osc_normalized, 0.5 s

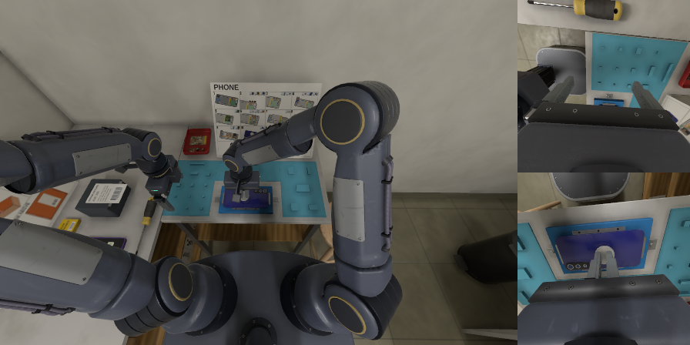R 374 53 809, 0 0 -100, 1 100 0, 9. L 345 271 886, 0 0 -100, 100 -1 0, 110. Base. Head 0 56. Camera 40 0 1444, 56 0 -83, 0 -100 0

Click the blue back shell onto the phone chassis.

[-0.025, -0.197, 0.471, 0.004, -0.007, 0.001, 0.12, 0.005, 0.004, -0.004, 0.000, 0.000, 0.000, -1.00, 0.000, 0.000, 0.000, 0.000, 0.000]
